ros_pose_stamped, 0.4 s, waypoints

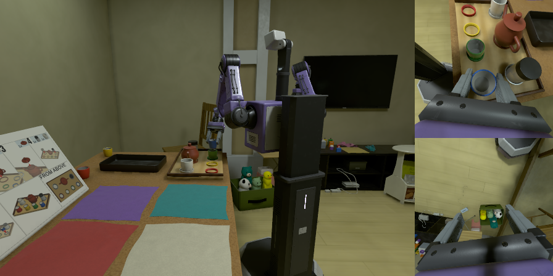R 474 -492 258, 0 0 -100, 0 100 0, 94. L 274 292 91, -50 44 -74, 66 75 1, 51. Base. Camera -950 782 410, 91 -34 -22, -35 -94 -1
right_pose: {position: {x: 0.4744, y: -0.4917, z: 0.2584}, orientation: {x: 0.000, y: -1.000, z: 0.000, w: 0.000}}
right_gripper: {position: 0.0940}
left_pose: {position: {x: 0.2740, y: 0.2924, z: 0.0909}, orientation: {x: -0.327, y: -0.875, z: -0.128, w: 0.334}}
left_gripper: {position: 0.0509}
base: {forward: 0.0000, left: 0.0000, turn_left: 0.000}

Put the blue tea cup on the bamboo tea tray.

right_pose: {position: {x: 0.4737, y: -0.4920, z: 0.2578}, orientation: {x: 0.000, y: -1.000, z: 0.000, w: 0.000}}
left_pose: {position: {x: 0.2658, y: 0.2933, z: 0.0809}, orientation: {x: -0.326, y: -0.875, z: -0.128, w: 0.334}}
left_gripper: {position: 0.0461}
base: {forward: 0.0003, left: 0.0000, turn_left: 0.000}
